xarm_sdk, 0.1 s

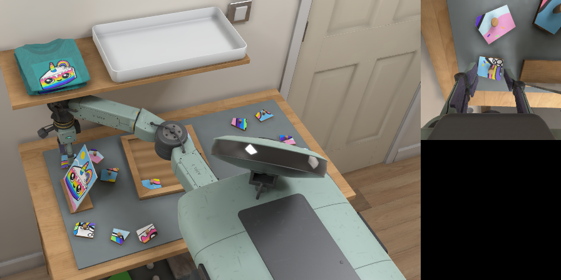R 818 317 49, 0 0 -100, -100 -3 0, 54. Base. Camera -504 512 1463, 62 -34 -71, -40 -91 9
arm.set_servo_cartesian([817.6, 316.5, 49.5, -179.9, 0.0, -88.2])
arm.set_gripper_position(381)
base.move(0.0, 0.0, 0.0)

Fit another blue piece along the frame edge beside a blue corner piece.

arm.set_servo_cartesian([817.6, 316.5, 37.5, -179.9, 0.0, -88.2])
arm.set_gripper_position(98)
base.move(0.1, 0.0, 0.0)
